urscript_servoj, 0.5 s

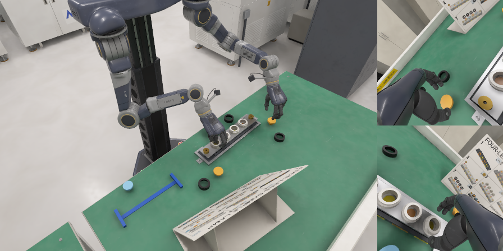R joints 13 13 -63 99 -17 -81 51, 420 5 71, 0 0 -100, 100 0 0, 59, tips 15 10 124, 24 83 125, 6 84 125, -10 40 64, -21 39 59. L joints 81 45 -88 91 54 -56 -15, 489 315 82, 0 0 -100, -94 35 0, 51, tips 15 -15 124, 24 -81 125, 6 -82 125, -10 -40 65, -21 -39 59. Torso joints 658. Base. Camera 891 -544 906, -53 45 -72, 66 75 -3
servoj([0.2226, 0.2332, -1.0984, 1.7227, -0.2929, -1.4153, 0.8967]) # right
rq_move(99) # right
set_thumb([0.015, 0.010, 0.124]) # right
set_index([0.024, 0.083, 0.125]) # right
set_middle([0.006, 0.084, 0.125]) # right
set_ring([-0.010, 0.040, 0.064]) # right
set_little([-0.021, 0.039, 0.059]) # right
servoj([1.4179, 0.7910, -1.5381, 1.5839, 0.9507, -0.9778, -0.2665]) # left
rq_move(119) # left
set_thumb([0.015, -0.015, 0.124]) # left
set_index([0.024, -0.081, 0.125]) # left
set_middle([0.006, -0.082, 0.125]) # left
set_ring([-0.010, -0.040, 0.065]) # left
set_little([-0.021, -0.039, 0.059]) # left
set_torso([0.658])
set_base([0.000, 0.000, 0.0000])

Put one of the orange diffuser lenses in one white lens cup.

servoj([0.1512, 0.3712, -1.0623, 1.8431, -0.1902, -1.6275, 0.9003]) # right
rq_move(98) # right
set_thumb([0.016, 0.010, 0.124]) # right
set_index([0.024, 0.084, 0.125]) # right
set_ring([-0.010, 0.041, 0.065]) # right
servoj([1.3473, 0.8253, -1.5110, 1.3974, 1.1753, -0.9330, -0.5989]) # left
rq_move(117) # left
set_thumb([0.015, -0.013, 0.124]) # left
set_index([0.024, -0.080, 0.125]) # left
set_middle([0.006, -0.080, 0.125]) # left
set_ring([-0.010, -0.040, 0.066]) # left
set_little([-0.021, -0.039, 0.060]) # left
set_base([0.000, 0.000, 0.0002])
